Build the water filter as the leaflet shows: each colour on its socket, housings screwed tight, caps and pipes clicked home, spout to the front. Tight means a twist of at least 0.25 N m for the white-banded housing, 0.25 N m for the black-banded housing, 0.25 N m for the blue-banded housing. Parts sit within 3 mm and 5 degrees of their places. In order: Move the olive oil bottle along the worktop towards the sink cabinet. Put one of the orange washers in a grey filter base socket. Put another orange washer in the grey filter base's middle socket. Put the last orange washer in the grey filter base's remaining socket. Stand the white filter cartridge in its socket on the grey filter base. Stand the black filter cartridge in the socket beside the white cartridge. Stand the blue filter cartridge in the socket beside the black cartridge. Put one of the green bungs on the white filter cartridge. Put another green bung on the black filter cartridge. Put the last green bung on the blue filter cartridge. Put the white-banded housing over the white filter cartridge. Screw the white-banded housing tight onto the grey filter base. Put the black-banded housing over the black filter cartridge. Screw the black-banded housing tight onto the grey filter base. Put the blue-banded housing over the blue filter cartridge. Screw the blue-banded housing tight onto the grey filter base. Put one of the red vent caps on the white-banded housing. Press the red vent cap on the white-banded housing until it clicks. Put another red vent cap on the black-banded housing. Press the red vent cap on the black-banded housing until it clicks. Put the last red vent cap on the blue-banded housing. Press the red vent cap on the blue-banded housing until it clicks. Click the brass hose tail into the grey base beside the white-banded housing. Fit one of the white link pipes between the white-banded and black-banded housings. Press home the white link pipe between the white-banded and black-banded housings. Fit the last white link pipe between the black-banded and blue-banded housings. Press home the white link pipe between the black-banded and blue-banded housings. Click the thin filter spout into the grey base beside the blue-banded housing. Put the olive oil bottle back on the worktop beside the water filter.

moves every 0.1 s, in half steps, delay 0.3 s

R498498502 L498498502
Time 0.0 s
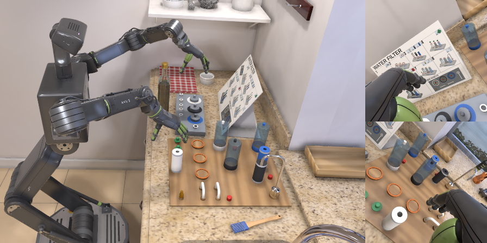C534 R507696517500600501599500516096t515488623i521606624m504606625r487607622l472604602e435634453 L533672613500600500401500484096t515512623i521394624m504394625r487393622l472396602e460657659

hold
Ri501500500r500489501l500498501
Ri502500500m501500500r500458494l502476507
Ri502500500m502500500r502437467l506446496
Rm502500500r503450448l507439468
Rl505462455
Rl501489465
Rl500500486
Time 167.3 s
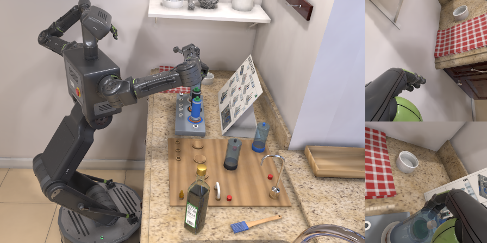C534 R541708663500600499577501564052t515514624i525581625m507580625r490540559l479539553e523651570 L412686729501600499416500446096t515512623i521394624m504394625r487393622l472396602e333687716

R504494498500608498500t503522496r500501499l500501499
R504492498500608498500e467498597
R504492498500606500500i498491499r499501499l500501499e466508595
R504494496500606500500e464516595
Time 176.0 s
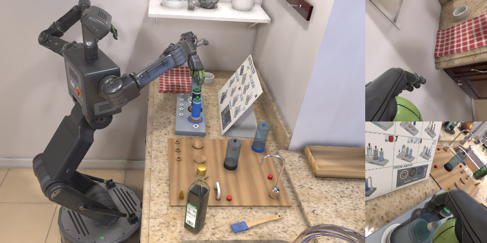C534 R542709663501600500544500410052t515512625i524579626m507580626r490543556l478542551e511655613 L412686730501600499416500446096t515512623i521394624m504394625r487393622l472396602e334687716

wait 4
R500494496t501512499i499496500m500495499
R502492496502500502500t499500500i500499500m500499500
R502494496502502502500t500498500i500502500m500502500
R500494496500498502500t501496500i500504500m500504500
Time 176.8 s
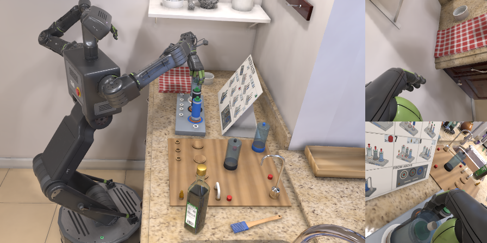C534 R542709663501600500544499410052t515512625i524579626m507580626r490543556l478542551e510655613 L412686730501600499416500446096t515512623i521394624m504394625r487393622l472396602e334687716

R498498498500474502500t501495500i500508500m500508500r500499502l500499501
R498500498500448500500r500497503l500499504
R498500496500424500500t500499499m500503499r500499505l500499503
R498498498502406502500t500501500r500499503l501499505e524466428
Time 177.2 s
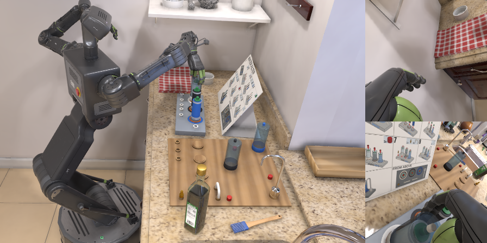C534 R542708663500600500546500411060t515508625i524582626m507583626r490543556l478542551e511654611 L412686729501600499416500446096t515512623i521394624m504394625r487393622l472396602e334687716

R498498498502400502500r500501505
R498498496500400502500r500499505l500500503
R498500498500398500500r500499504l500500502e528498410
R498500498500398500500r500500502
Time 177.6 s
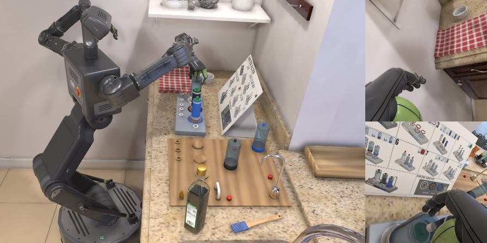C534 R542708663500600500589500454066t515506624i524587626m507587625r490541561l478540556e516648596 L412686729501600499416500446096t515512623i521394624m504394625r487393622l472396602e334687716

R498498498500398502500r500500501e524518410
R498498496500400502500l501499501
R500498496502404500500
R500500496502408502500e514536445
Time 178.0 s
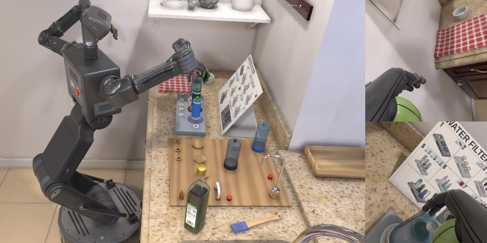C534 R542708663500600500596500529066t515506625i524587626m507587625r490540565l478540559e522650577 L412686729501600499416500446096t515512623i521394624m504394625r487393622l472396602e333687716

R500500498500414502500
R500500498500418500500
R500500498500418500500e517564496
R500498498500416500500e518584516
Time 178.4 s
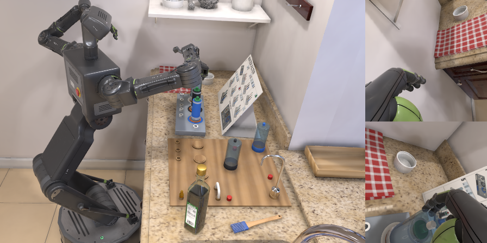C534 R542708663500600500553500585066t515507625i524587626m507587625r490540566l479539559e525657565 L412686729501600499416500446096t515512623i521394624m504394625r487393622l472396602e333687716

R502500496500412502500e514586538
R502502496500406502500
R500500498500402500500
R496496498502412498500
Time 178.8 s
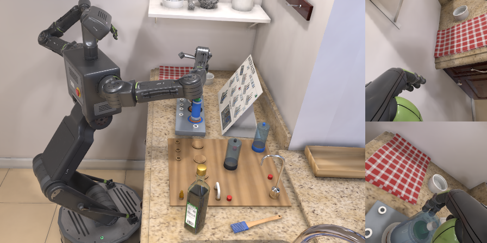C534 R542708663500600500493500600066t515507625i524587626m507587625r490540566l479539559e529673569 L412686729501600499416500446096t515512623i521394624m504394625r487393622l472396602e333687716

R496498498500432500500
R498498496500460500500
R500496496500484500500
hold
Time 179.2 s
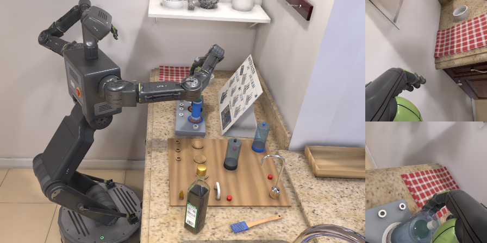C534 R542708663500600501433499574066t515507625i524587626m507587625r490540566l479539559e528677585 L412686730501600499416500446096t515512623i521394624m504394625r487393622l472396602e333687716

R500498496
hold
hold
hold
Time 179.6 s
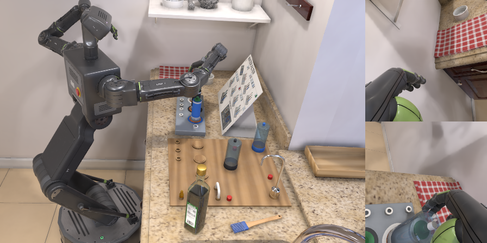C534 R542708663499600500424499565066t515507625i524587626m507587625r490540566l479539559e527677587 L412686729501600499416500446096t515512623i521394624m504394625r487393622l472396602e333687716

R500498498
hold
R498498498
R498498498
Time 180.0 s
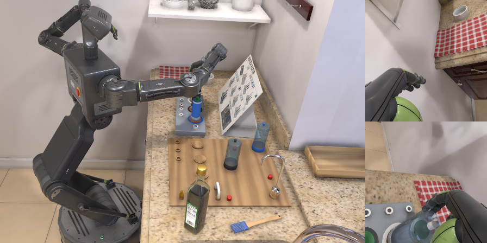C534 R542708663500600500424500565066t515507625i524587626m507587625r490540566l479539559e527677588 L412686730501600499416500446096t515512623i521394624m504394625r487393622l472396602e333687716

hold
Rt500503500i500497500m499495500
R498500498502504500500
Rt500504500i500496500m500495500
R498500496500504500500t500503500i500496500m500495500
R498498498500516500500t500503500i500496500m500495500
R500500498500538500500t500503500i500496500m500500499e507496454
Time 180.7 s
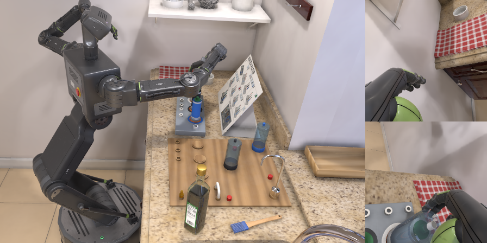C534 R542709664500600501425499566060t515509625i524584626m506583625r490540566l479539559e527677587 L412686730501600499416500446096t515512623i521394624m504394625r487393622l472396602e333687716

R500500496500562498500t500499500i500495500m500501500
R501498494500584498500t501501500i499499500m500498500
R498496496502594500500t501509499i499495499m500493499r500500498l500501499
R500496496502594500500t502518498i498491499m500490498r500500497l500500497
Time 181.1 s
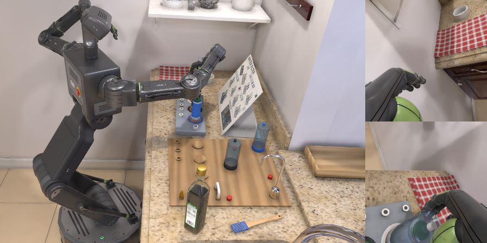C534 R542709664500600500440500580055t514511625i524581626m506581625r490540566l479539559e529677578 L412686730501600499416500446096t515512623i521394624m504394625r487393622l472396602e333687716

R500496498502590500500t502520497i499490498m500489497l501500497e494462459
R500496498502588500500t502520497i499488498m500487497r500500497l501500497
R500496496502588500500r500500497
R500496498500594500500t501520497l500500498
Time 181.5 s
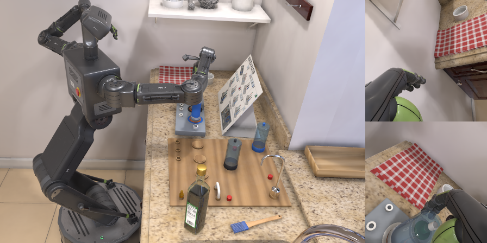C534 R542709663500600500504500600053t515513624i524580626m506580625r490540564l479539557e529672565 L412686729501600499416500446096t515512623i521394624m504394625r487393622l472396602e333687716

R500494498500598500500r500500497l500500498
R500494498502602500500
R500494496502604500500r500501497l500501498
R500494496500602500500
